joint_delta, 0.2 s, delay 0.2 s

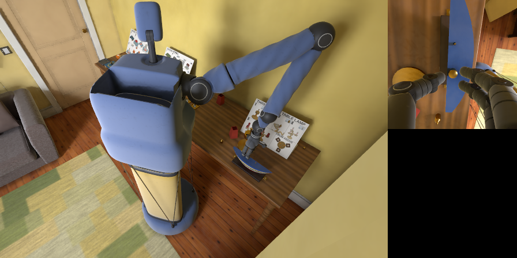R joints -29 127 -66 143 8 -21 -48, 142 -595 950, -3 2 -100, -86 51 4, 27, tips 0 -26 176, 15 24 178, -15 23 178. Torso joints 852. Base. Camera -738 -439 2082, 65 17 -74, 25 -97 0

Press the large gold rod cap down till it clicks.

R489482523484481501512503t500499500i500502500m500501500 B500500500
